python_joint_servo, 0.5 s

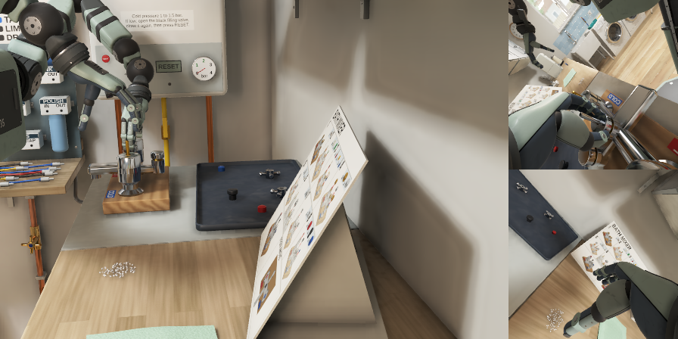R joints 157 51 61 137 73 -9 -8, 402 -209 249, 0 0 -100, 100 0 0, 81, tips 13 -10 103, 18 89 104, 3 90 105, -11 90 102. L joints 158 42 4 131 0 -33 -98, 349 175 127, -3 -6 -100, -4 100 -6, 28, tips 13 -20 104, 20 -61 105, 5 -60 105, -8 -34 51. Torso joints 766. Base. Camera 663 -1212 433, -1 97 -26, 100 0 -2
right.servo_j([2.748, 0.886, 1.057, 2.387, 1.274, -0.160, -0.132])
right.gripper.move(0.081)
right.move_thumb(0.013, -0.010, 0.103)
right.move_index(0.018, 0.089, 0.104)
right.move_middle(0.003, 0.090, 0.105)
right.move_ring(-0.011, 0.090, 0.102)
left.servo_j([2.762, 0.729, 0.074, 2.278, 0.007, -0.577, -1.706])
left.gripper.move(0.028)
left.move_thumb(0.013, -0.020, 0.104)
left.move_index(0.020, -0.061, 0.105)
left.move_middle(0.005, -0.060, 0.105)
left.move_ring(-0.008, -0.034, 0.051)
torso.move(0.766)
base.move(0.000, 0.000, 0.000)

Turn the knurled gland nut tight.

right.servo_j([2.753, 0.886, 1.060, 2.393, 1.275, -0.164, -0.127])
left.servo_j([2.541, 0.322, 0.156, 1.991, -0.113, -1.153, -2.476])
left.gripper.move(0.013)
left.move_thumb(0.015, -0.041, 0.097)
left.move_index(0.019, -0.051, 0.103)
left.move_middle(0.005, -0.051, 0.102)
left.move_ring(-0.008, -0.035, 0.048)
